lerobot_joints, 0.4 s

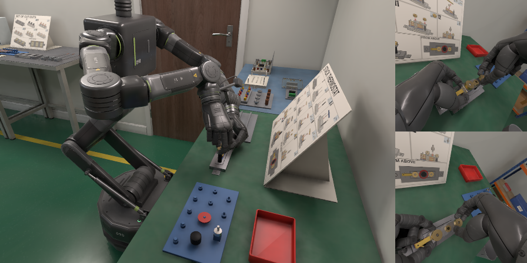R joints 80 54 -80 108 45 -101 103, 510 -326 68, 1 0 -100, 59 -81 1, 15, tips 14 31 124, 25 59 126, 7 62 126, -9 40 60, -21 40 55. L joints 67 -1 -83 61 91 -17 42, 513 -266 34, -32 -82 -47, -93 36 0, 5, tips 15 -32 124, 16 -61 125, 7 -44 65, -10 -42 57, -21 -41 52. Torso joints 253. Base. Camera 628 -962 491, -25 83 -50, 95 30 1
{"right_j1.pos": 79.7, "right_j2.pos": 54.1, "right_j3.pos": -79.6, "right_j4.pos": 107.8, "right_j5.pos": 45.0, "right_j6.pos": -100.7, "right_j7.pos": 102.9, "right_grip.pos": 15, "right_thumb_x.pos": 13.8, "right_thumb_y.pos": 30.9, "right_thumb_z.pos": 124.4, "right_index_x.pos": 24.5, "right_index_y.pos": 58.9, "right_index_z.pos": 125.7, "right_middle_x.pos": 6.7, "right_middle_y.pos": 61.9, "right_middle_z.pos": 125.9, "right_ring_x.pos": -9.1, "right_ring_y.pos": 40.4, "right_ring_z.pos": 60.2, "right_little_x.pos": -21.4, "right_little_y.pos": 39.5, "right_little_z.pos": 54.9, "left_j1.pos": 66.8, "left_j2.pos": -1.2, "left_j3.pos": -83.4, "left_j4.pos": 60.7, "left_j5.pos": 90.9, "left_j6.pos": -16.5, "left_j7.pos": 41.6, "left_grip.pos": 6, "left_thumb_x.pos": 15.1, "left_thumb_y.pos": -31.9, "left_thumb_z.pos": 124.3, "left_index_x.pos": 15.6, "left_index_y.pos": -60.5, "left_index_z.pos": 124.7, "left_middle_x.pos": 6.7, "left_middle_y.pos": -44.1, "left_middle_z.pos": 64.7, "left_ring_x.pos": -10.0, "left_ring_y.pos": -42.4, "left_ring_z.pos": 57.4, "left_little_x.pos": -21.5, "left_little_y.pos": -40.9, "left_little_z.pos": 52.3, "t1.pos": 252.9, "forward.pos": 0.0, "left.pos": 0.0, "turn_left.pos": 0.0}

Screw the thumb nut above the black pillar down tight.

{"right_j1.pos": 78.8, "right_j2.pos": 68.1, "right_j3.pos": -79.0, "right_j4.pos": 111.4, "right_j5.pos": 53.9, "right_j6.pos": -65.6, "right_j7.pos": 55.1, "right_grip.pos": 24, "right_thumb_x.pos": 14.2, "right_thumb_y.pos": 27.9, "right_thumb_z.pos": 124.4, "right_index_x.pos": 24.4, "right_index_y.pos": 64.2, "right_index_z.pos": 125.6, "right_middle_x.pos": 6.7, "right_middle_y.pos": 65.8, "right_middle_z.pos": 125.9, "right_ring_x.pos": -9.1, "right_ring_y.pos": 40.4, "right_ring_z.pos": 60.3, "right_little_x.pos": -21.2, "right_little_y.pos": 39.6, "right_little_z.pos": 55.2, "left_j1.pos": 66.7, "left_j2.pos": -1.2, "left_j3.pos": -83.0, "left_j4.pos": 60.5, "left_j5.pos": 91.5, "left_j6.pos": -16.9, "left_j7.pos": 40.7, "left_grip.pos": 0, "left_thumb_x.pos": 14.9, "left_thumb_y.pos": -40.1, "left_thumb_z.pos": 122.3, "left_index_x.pos": 16.5, "left_index_y.pos": -55.1, "left_index_z.pos": 123.0, "left_middle_x.pos": 6.6, "left_middle_y.pos": -44.2, "left_middle_z.pos": 64.7, "left_ring_x.pos": -10.1, "left_ring_y.pos": -42.6, "left_ring_z.pos": 57.3, "left_little_x.pos": -21.1, "left_little_y.pos": -40.9, "left_little_z.pos": 52.3, "t1.pos": 252.9, "forward.pos": -0.1, "left.pos": 0.2, "turn_left.pos": 0.0}
